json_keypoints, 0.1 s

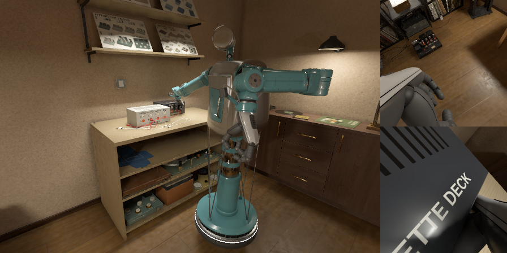R 192 -776 863, 27 16 -95, -84 -44 -31, 2, tips 19 34 106, 19 57 108, 6 45 63. L 336 593 1028, 43 -33 -84, 38 -78 50, 12, tips 17 -28 106, 17 -66 108, 6 -44 74. Base. Camera 599 1067 1276, -26 -92 -29, -96 27 1
{"right": {"points": [159.9, -794.7, 977.0, 201.2, -770.8, 866.4, 182.5, -780.6, 859.5], "thumb": [19.2, 33.8, 106.2], "index": [19.3, 56.7, 108.1], "middle": [6.4, 45.4, 62.7]}, "left": {"points": [284.0, 631.9, 1129.4, 341.9, 580.3, 1036.4, 329.9, 605.4, 1020.5], "thumb": [16.9, -27.9, 106.5], "index": [17.4, -66.4, 108.1], "middle": [6.3, -43.6, 74.2]}, "base": [0.0, 0.0, 0.000]}

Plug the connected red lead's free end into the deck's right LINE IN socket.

{"right": {"points": [159.5, -793.7, 977.0, 201.0, -769.1, 866.4, 180.8, -779.7, 859.1], "thumb": [19.2, 31.8, 106.2], "index": [18.6, 56.9, 107.7], "middle": [6.4, 45.4, 62.8]}, "left": {"points": [283.9, 632.2, 1129.3, 341.8, 580.5, 1036.3, 329.7, 605.7, 1020.4], "thumb": [16.9, -28.0, 106.5], "middle": [6.3, -43.9, 73.4]}}
